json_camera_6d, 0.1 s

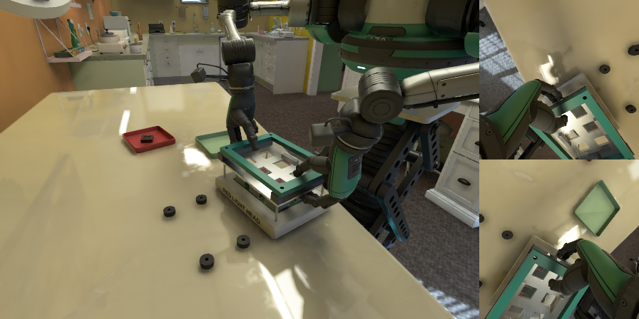R 23 -25 644, 39 92 -11, -35 26 90, 43, tips 15 18 125, 24 75 125, 7 76 125, -10 40 66, -22 39 60. L 124 46 519, -46 16 87, -38 -92 -3, 27, tips 15 -27 124, 24 -69 125, 6 -70 125, -10 -43 56, -22 -42 51. Base. Camera 380, 1 -88 -47
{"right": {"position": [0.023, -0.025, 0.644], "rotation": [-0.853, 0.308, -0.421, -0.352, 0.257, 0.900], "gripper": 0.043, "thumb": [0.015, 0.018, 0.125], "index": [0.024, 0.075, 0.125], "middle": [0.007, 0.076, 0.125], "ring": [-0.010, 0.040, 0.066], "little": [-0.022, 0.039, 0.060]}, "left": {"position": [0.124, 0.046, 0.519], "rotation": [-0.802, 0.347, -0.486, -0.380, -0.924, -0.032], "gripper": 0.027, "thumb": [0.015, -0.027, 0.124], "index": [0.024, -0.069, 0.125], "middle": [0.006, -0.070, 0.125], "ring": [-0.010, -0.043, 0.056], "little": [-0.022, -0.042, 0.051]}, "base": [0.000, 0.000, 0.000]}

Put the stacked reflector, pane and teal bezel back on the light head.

{"right": {"position": [0.023, -0.024, 0.644], "rotation": [-0.854, 0.306, -0.421, -0.353, 0.254, 0.901], "gripper": 0.041, "thumb": [0.015, 0.018, 0.125], "index": [0.023, 0.072, 0.125], "middle": [0.007, 0.075, 0.125], "ring": [-0.010, 0.040, 0.065], "little": [-0.021, 0.039, 0.060]}, "left": {"position": [0.125, 0.047, 0.518], "rotation": [-0.800, 0.349, -0.488, -0.387, -0.922, -0.024], "gripper": 0.012, "thumb": [0.017, -0.043, 0.120], "index": [0.022, -0.060, 0.123], "middle": [0.005, -0.060, 0.121], "ring": [-0.011, -0.043, 0.056], "little": [-0.021, -0.041, 0.051]}, "base": [0.000, 0.000, 0.001]}
